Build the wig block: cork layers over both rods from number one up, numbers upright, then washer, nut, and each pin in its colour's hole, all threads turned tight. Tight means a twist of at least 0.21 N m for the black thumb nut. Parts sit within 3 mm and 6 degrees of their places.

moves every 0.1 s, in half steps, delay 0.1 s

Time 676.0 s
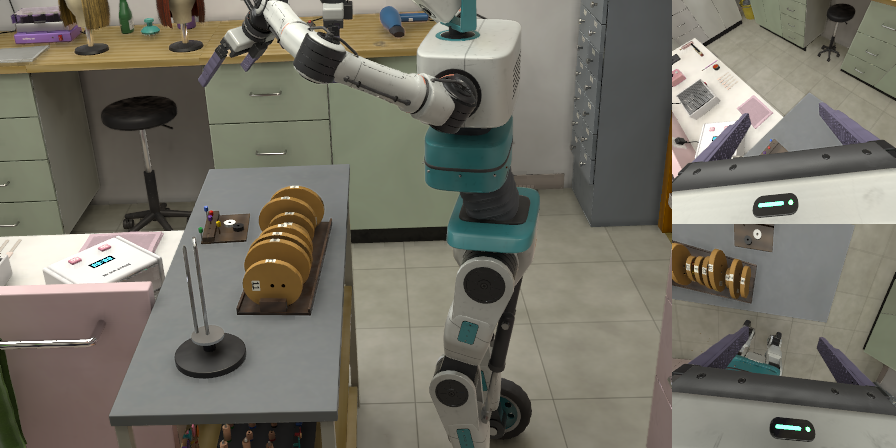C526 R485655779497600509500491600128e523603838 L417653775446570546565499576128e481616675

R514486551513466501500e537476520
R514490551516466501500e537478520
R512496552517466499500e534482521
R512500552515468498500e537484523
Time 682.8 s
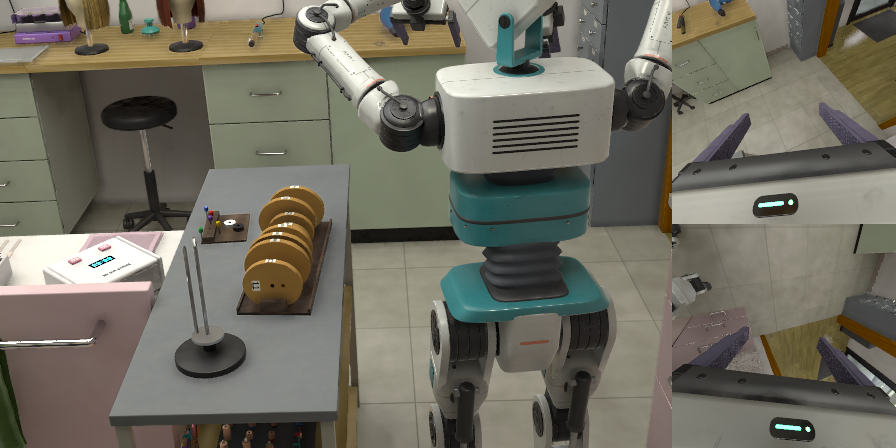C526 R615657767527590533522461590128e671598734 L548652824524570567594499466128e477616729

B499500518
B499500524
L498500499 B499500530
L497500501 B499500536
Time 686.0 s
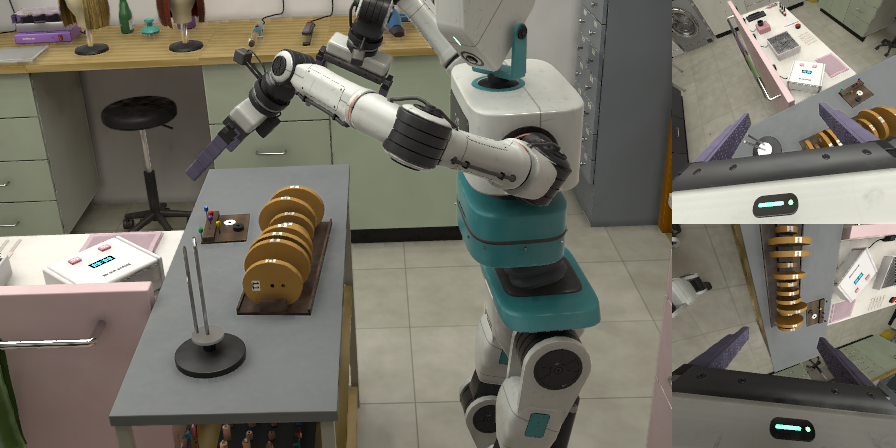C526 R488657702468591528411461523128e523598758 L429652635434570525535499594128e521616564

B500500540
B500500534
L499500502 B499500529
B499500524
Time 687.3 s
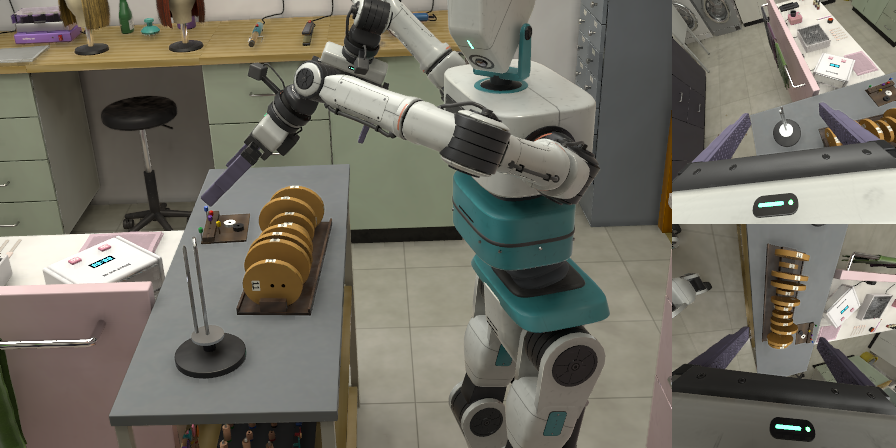C526 R484657686464591522408461508128e507598746 L437652610430570514519499598128e542616554

R467550473493498489500 L554496512506514513460
R456566464491498485500 L572498516508520517500
R450574460491498485500 L580508519509524520500
R448576459489498484500e461542479 L577522519508524521474
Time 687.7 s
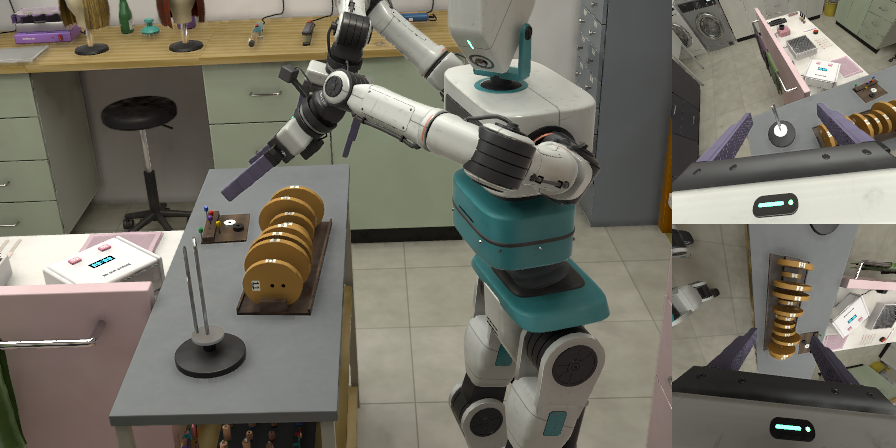C526 R478665681470594519406468508098e500604743 L446652612427564522527498596120e551620545

R448576459489498484500e464542478 L573540519508524521500
R448576459488498485500e464548475 L567554518511524521500
R449576457488498485500e465552474 L562560517511522521500
R449576457489498484500e466554467 L558558517508520521500
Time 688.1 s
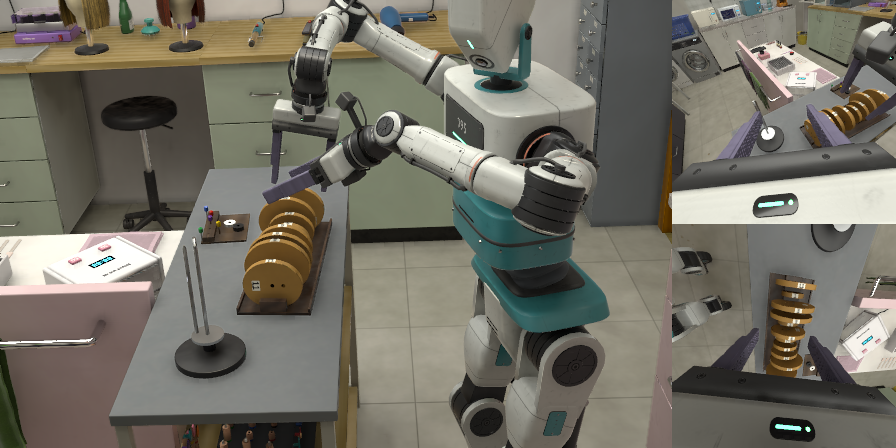C526 R466684671484598510402483509092e492614737 L464659617422547541546499589083e567633533

R448574459489498484500e470554465 L545544514505516515500
R450568462490498487500 L528528508501512510500
R464552471492500490500 L512514503491510511500
R478534479494500494500 L503504502483510513500
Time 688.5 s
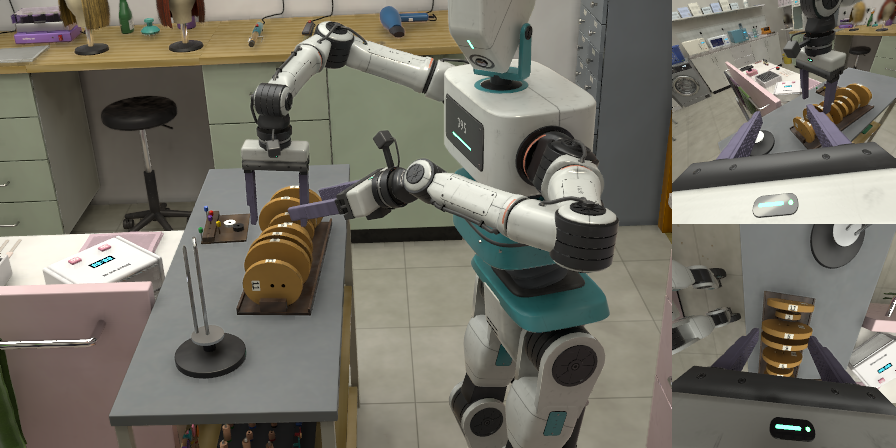C526 R454700662497600503400497509092e485627729 L474669620422535552556502583083e577644529

R487514490 L500500500485506509500
hold
R500498500499500502500
hold
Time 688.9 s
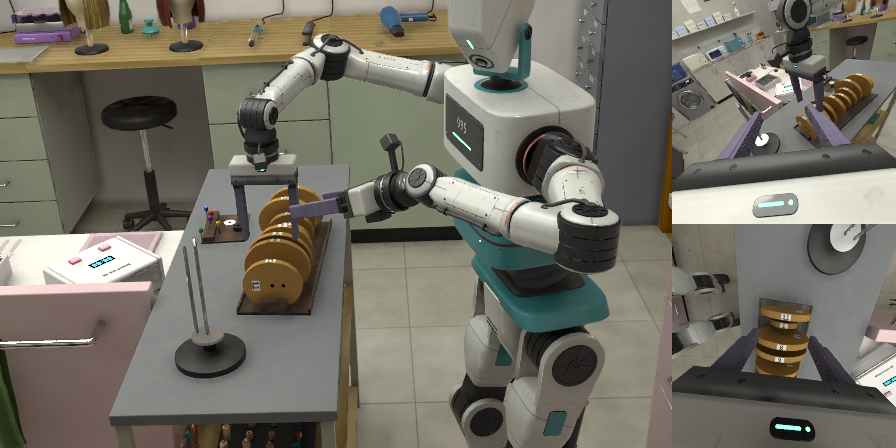C526 R451705659500600500400500509092e484631726 L475670620422535552560514579083e578644529

R500500500
R500504500
R501508498
R501518498
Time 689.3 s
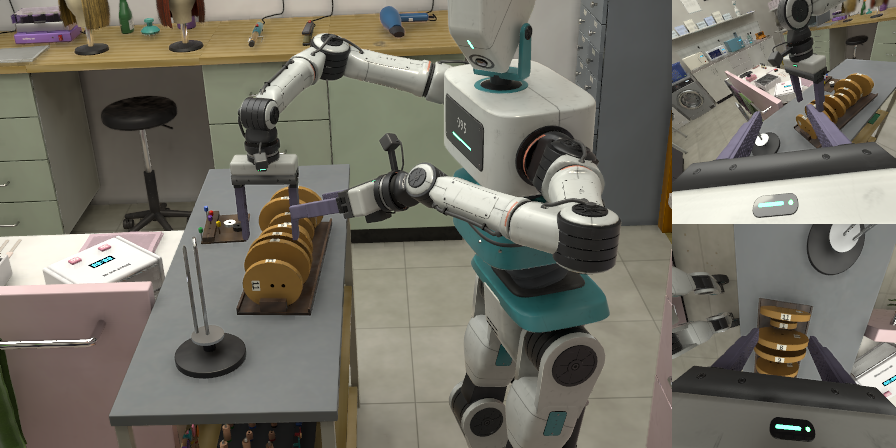C526 R451705659500600500400500509092e484631726 L475670620422535552560514579083e578644529

R499530497
R498548499
R500564500
R500576500e493532496
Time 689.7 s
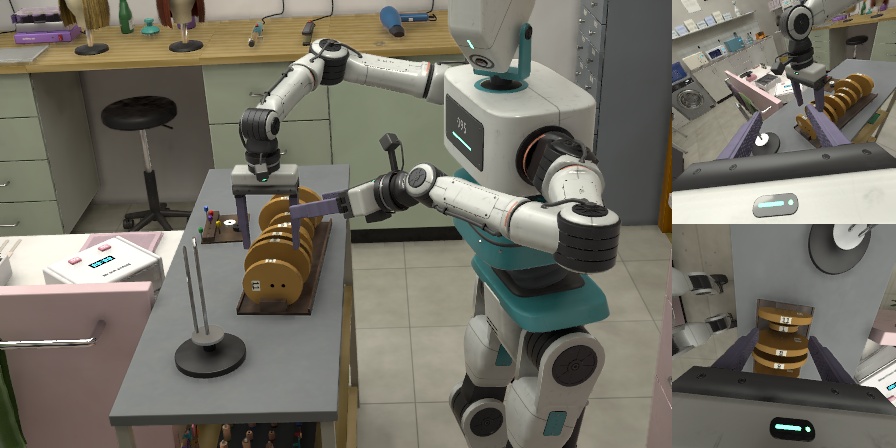C526 R451710658500600500400500509092e483634726 L475670620422535552560514579083e578644529

R500580500e494532494
R500578500e494536494
R500574500e496536495
R500556500e498528496
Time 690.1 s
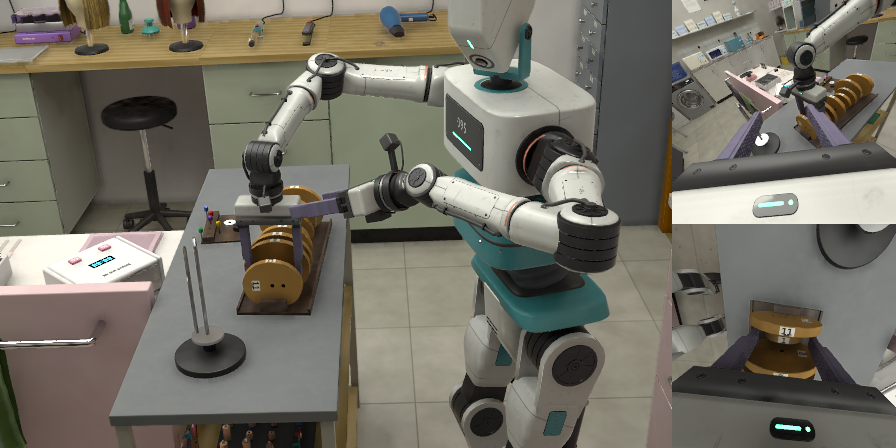C526 R451729658500600500400500509092e481642724 L475670620422535552560514579083e578644529

R500534500e498520496
R500516500e500508500
hold
hold
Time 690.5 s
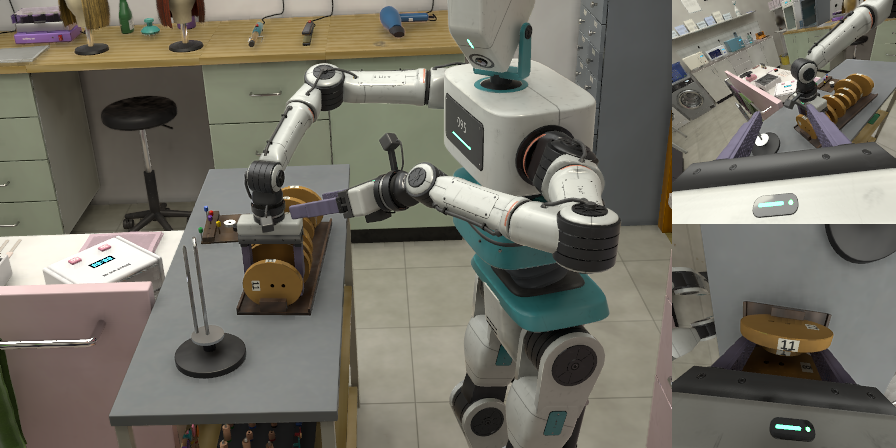C526 R451738659500600500400500509092e481647723 L475670620422535552560514579083e578644529

R500498500500500500471
hold
hold
hold
hold
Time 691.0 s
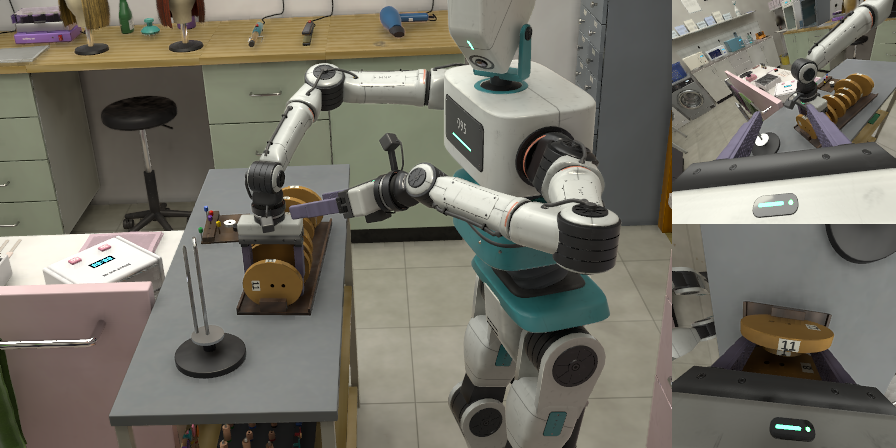C526 R451738659500600500400500509092e481647723 L475670620422535552560514579083e578644529

R500502500
hold
hold
R500482500 L498498499496504502500
R500460500 L499496497490508505500
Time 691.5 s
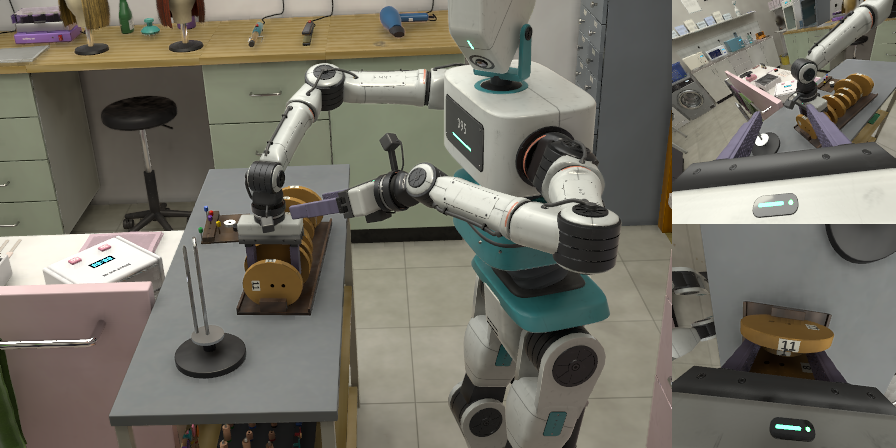C526 R451738659500600500400500509075e481647723 L475670620422535552560514579083e578644529

R498428499 L500494493483512508500e505480503
R500404500 L501492491477518511500
R500394500e510444506 L499490490473520514500
R500396500498498499500e511446505 L498488492473520514500
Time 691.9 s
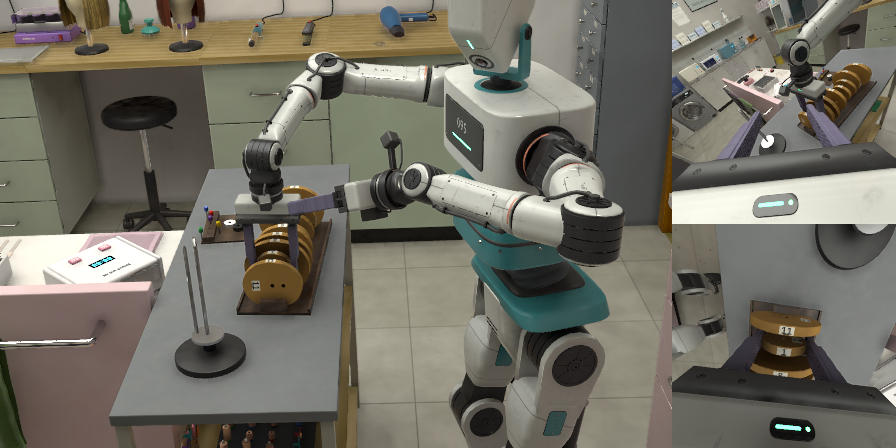C526 R451723658500600500400500509075e482639726 L475668619425538555566527571083e579640529

R501406494497494498500 L499490490473520514500
R503422488494490499500 L499490490473520514500
R505444477490482501500 L499490490473520514500
R506460471486474501500 L497490489472520515500
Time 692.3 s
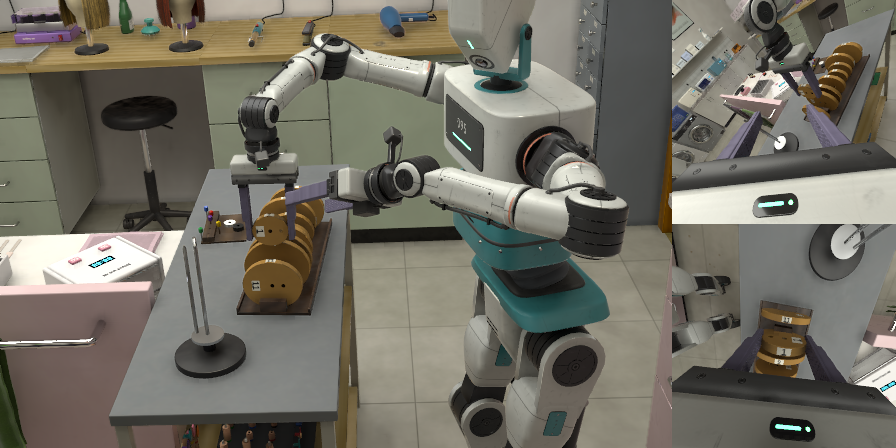C526 R452703657500600497400500504075e484630727 L475666616430542558571547552083e580638530

R508470468484470499500 L497492489472522515500
R509476463482470498500 L499490490474522515500
R510480461479468499500 L499490490474522515500
R511480462479468499500e499506506 L499490490474522515500
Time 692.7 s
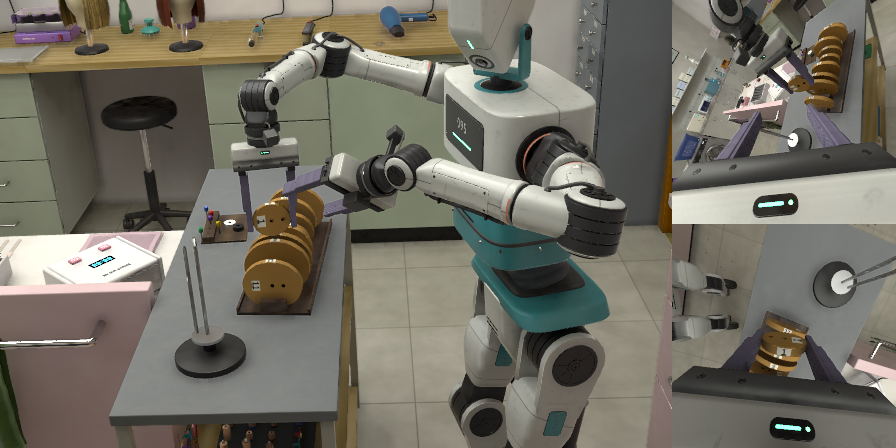C526 R454695650503599485402500483075e484630728 L474664614435547560572563529083e579638530

R510478464481468500500 L499490490474522515500
R510476464480470502500 L500490488476522516500
R511478462480470502500 L498492487476522516500
R510478464480470502500 L497490489476524516500
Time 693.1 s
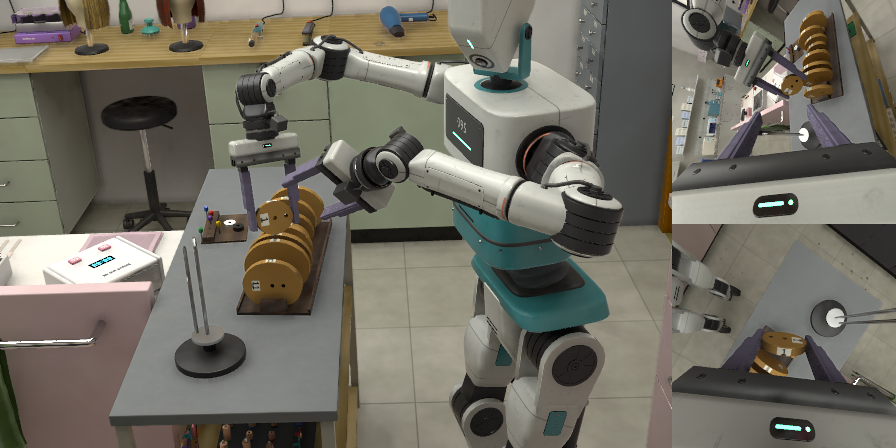C526 R456690642508596472409495459075e483632728 L474662612439551561567575504083e577638530

R510478464479470504500 L499490490479524515500
R510478464478470505500 L499492490479524515500
R510476464480470506500 L497490489476524516500
R511476462479472508500 L497488489476524516500
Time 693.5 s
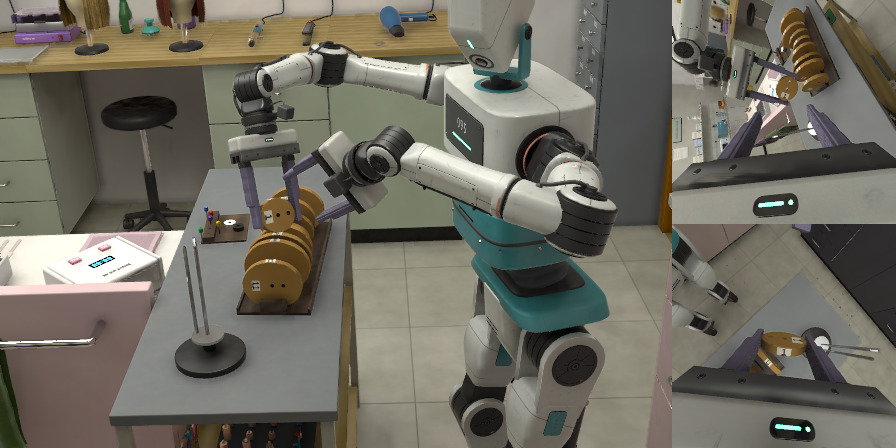C526 R459685634514590459421485440075e482636728 L474660609445555563556580478083e575638531

R510476464478472510500e498508496 L500490488479524515500
R510476464476472509500e498510496 L499492490480522514500
R510476464476474509500 L498494492484518511500
R510476464477474511500 L499496494489512507500
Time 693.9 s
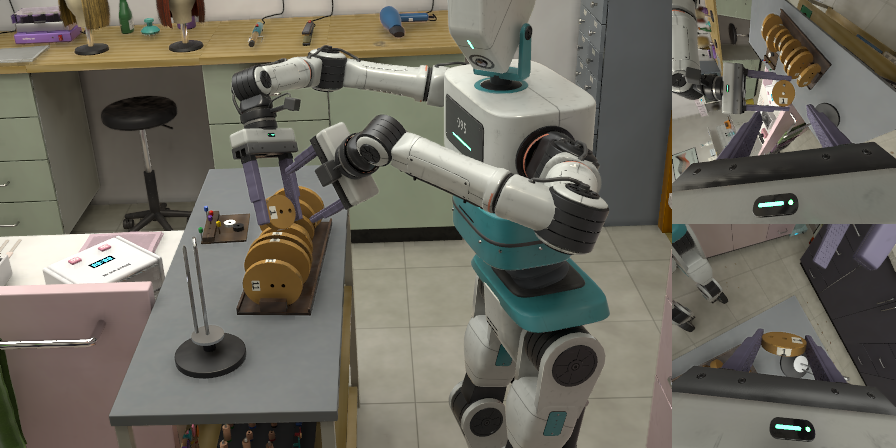C526 R461680625518583448437469428075e482638726 L474657607450560562540580456083e572637531

R510476464477474511500
R510476464477474511500
R509476466475474510500
R510476469478476510500
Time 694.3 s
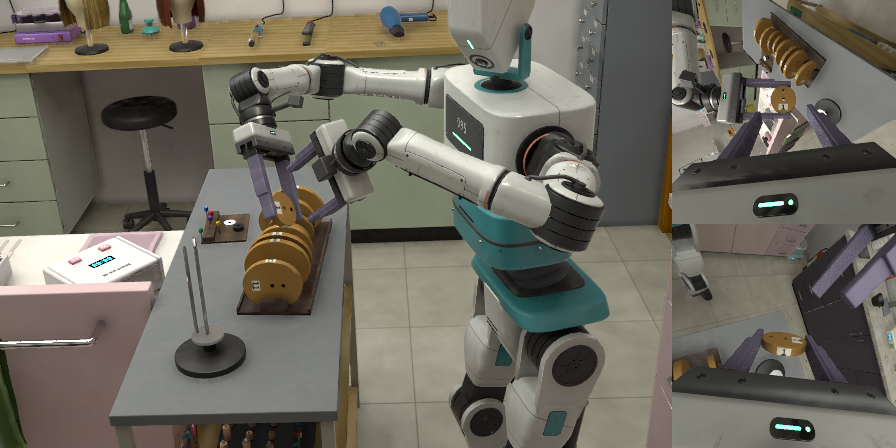C526 R464674617523575438456451425075e481642724 L474657606451562562535579449083e571636532

R508482475483482508500
R506488483488488504500
R502494492494494501500
hold
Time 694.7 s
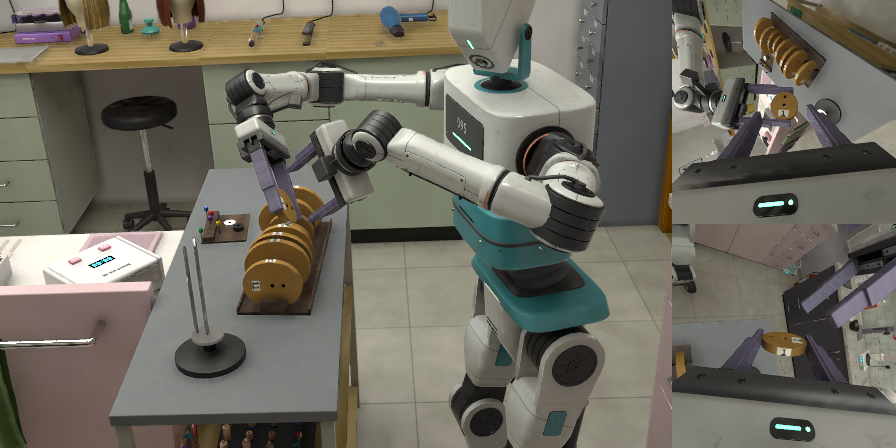C526 R465670612528568432470439426075e481646721 L474657606451562562535579450083e571636532

hold
L497504505
L490512513e493494503
L481524523e482492506
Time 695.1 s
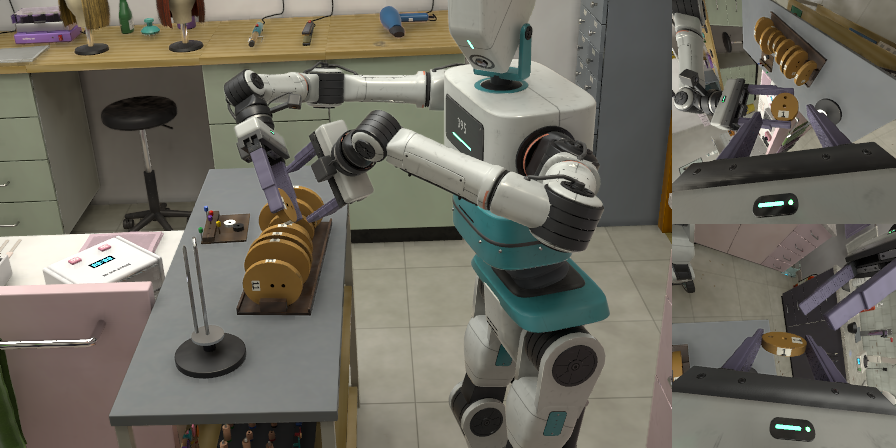C526 R466670612529567432471438427075e481646721 L473657607451561562535579450083e571636532

L473530533
L471536536501500503500
L473536533
L480526525
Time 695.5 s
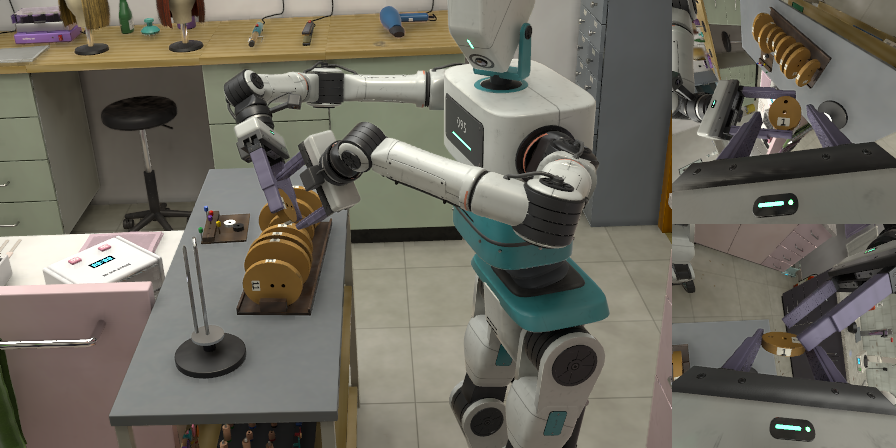C526 R465670612529567432471438427075e481646721 L467665614451561562535579450083e565635533

L488514516
L494506506
hold
L500500500
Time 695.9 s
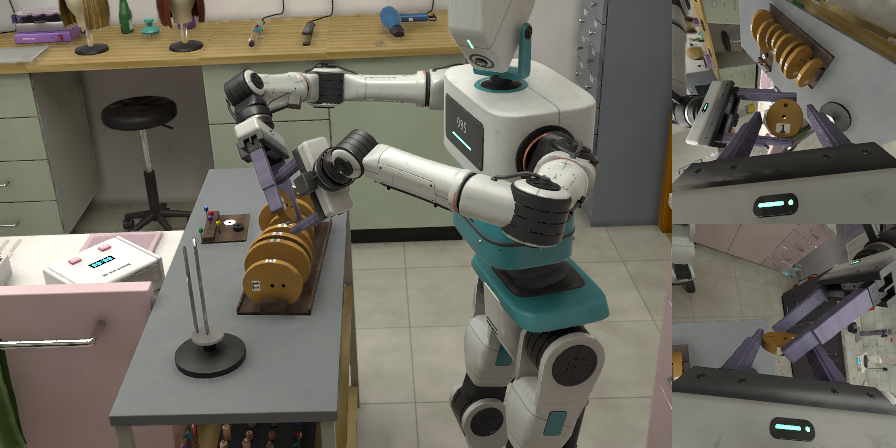C526 R466670612529567432471438427075e481646721 L465668617450561562535579450083e561636535

L500500500500500500471
hold
L500500500
hold
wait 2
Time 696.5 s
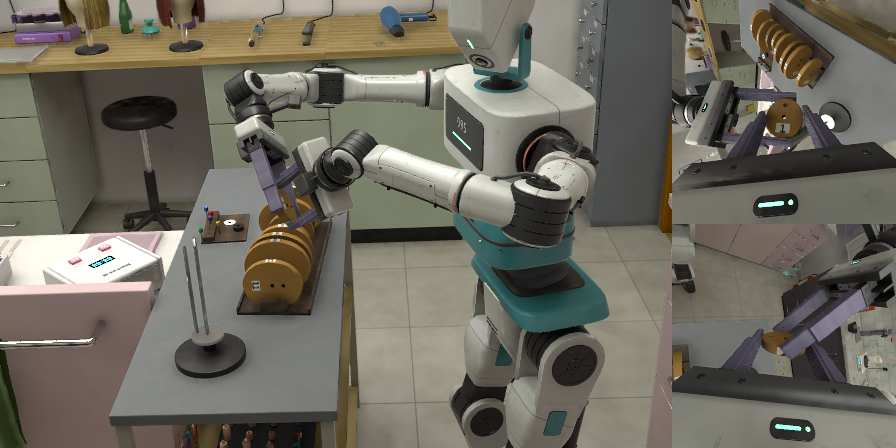C526 R466670612529567432471438427075e481646721 L465668617450561562535579450066e561636535

hold
hold
R500500500500500500521
hold
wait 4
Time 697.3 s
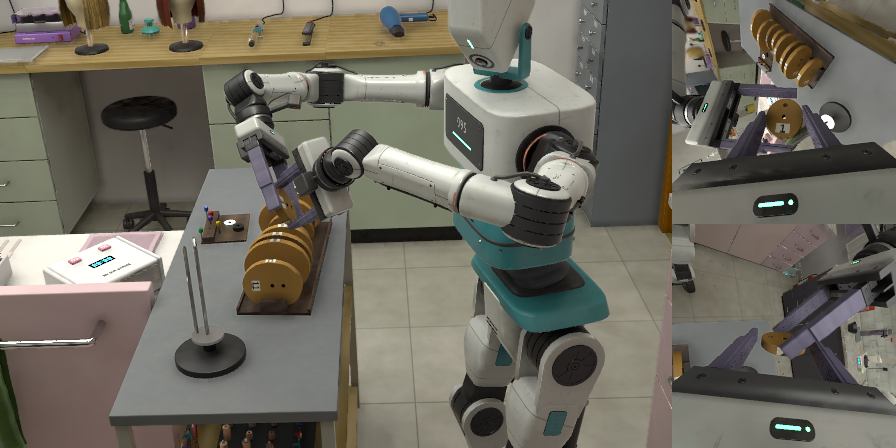C526 R466670612529567432471439427096e481646721 L465668617450561562534579450066e561636535

R499494506
R494484517
R485466536
R477450556e504472531
R477452568504504498496e506468539 L496500500498496499500
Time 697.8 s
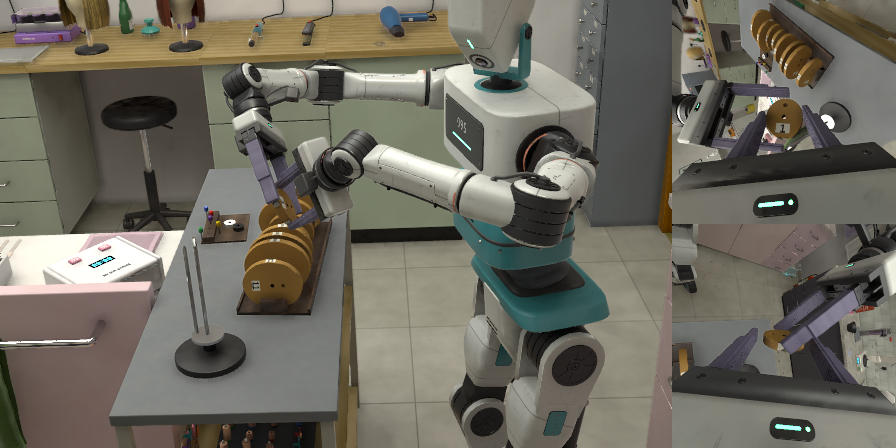C526 R464666616529567432471439427096e481644723 L465668617450561562534579450066e561636535

R481474573509510496500 L487502499496492500500
R487502574516516493500 L473504498491486499500
R493524576520522491500 L459506494489476498500
R498536576522526490500 L450506490487470499500e472450530
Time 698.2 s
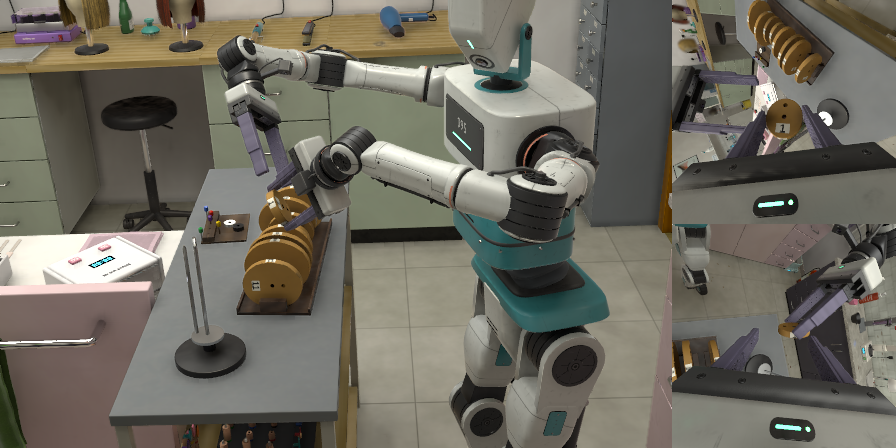C526 R460660630527570434466443426092e482640733 L463668616448562558537578450066e559633536

R500538577523526489500e515492556 L447506491484468499500
R500538577523524489500e516490550 L447504491484466499500
R500538577523524489500e517494545 L448504489486466501500
R500538577523526489500e516500543 L449504487485468502500
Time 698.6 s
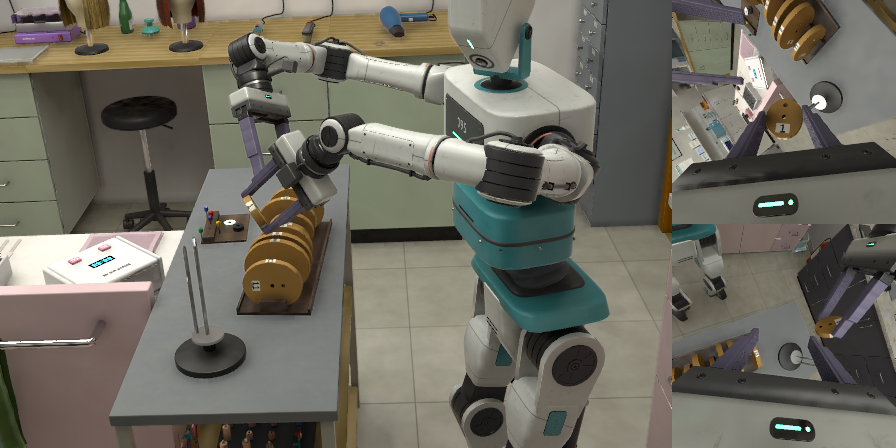C526 R459668649520580443445461426092e485639746 L450669614437569536551571452066e552622544

R501536575522526490500e517498541 L451504489485468502500
R501538578522526490500e520498543 L458504493489472503500
R500538577521526492500e522498541 L470502496493480503500
R501538575523526493500 L484500495506478499500
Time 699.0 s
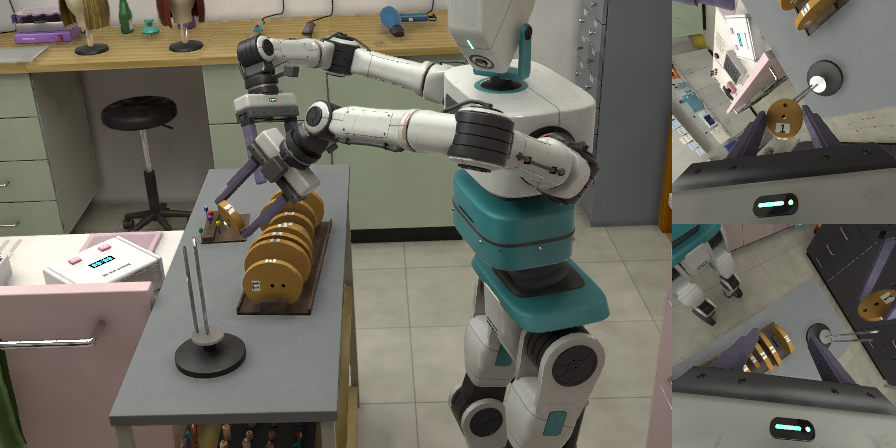C526 R459676664516586452430476433092e490639757 L440670612431571515560567457066e543614555

R500536577522528495500 L497500498526466495500
R500534577519530495500 L500500500545454495500
R500536577519530495500 L500500500557442495500
R500536577521528496500 L500500500562436494500
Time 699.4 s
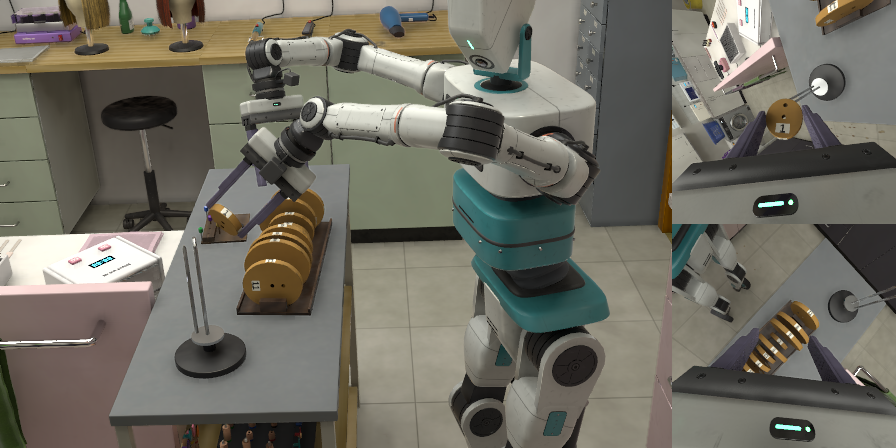C526 R458685683510593465414491450092e495640766 L437671611430571507570570487066e541614557

R500536577520528498500e527500533 L500500500565436493500
R500536577519530500500e530500535 L500500500565436493500
R500536577519532500500 L500500500565436493500
R500536577519530500500 L500500500565436493500e498502499
